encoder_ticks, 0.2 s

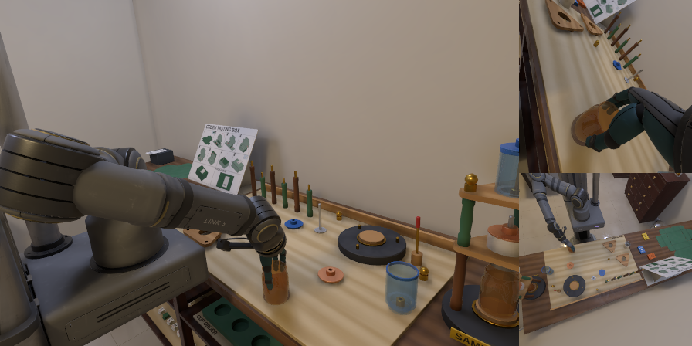R joints 125 70 68 136 -60 30 -47, 298 -158 67, 0 0 -100, 85 52 0, 53, tips 13 7 105, 18 73 106, 3 72 105. Torso joints 568. Base. Camera -94 -618 492, 60 74 -30, 76 -65 -8
3472,2846,2823,3590,1361,2390,1511,53,13,7,105,18,73,106,3,72,105,568,0,0,2048

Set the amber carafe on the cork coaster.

3472,2846,2826,3590,1363,2392,1511,36,12,7,105,18,68,106,4,72,105,568,0,0,2048
